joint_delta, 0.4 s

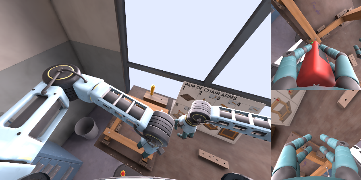R joints 61 76 -89 133 -115 75 50, 320 -257 140, 0 0 -100, -98 -18 0, 20, tips 19 -18 131, 19 18 131, -19 18 131, -19 -18 131. L joints 90 1 -99 121 -95 81 59, 224 -65 228, 0 -1 -100, 49 -87 1, 16, tips 19 16 130, 19 -17 130, -19 -18 130, -19 18 130. Torso joints 809. Base. Head 0 49. Camera 131 -2 706, 66 0 -75, 0 -100 0

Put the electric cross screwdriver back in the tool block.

R500501500501499500501501t500500500i500501500m500500500r500500500 L519505538509535524521485t498470483i506543467m506544469r506457468 B500500500 E501500
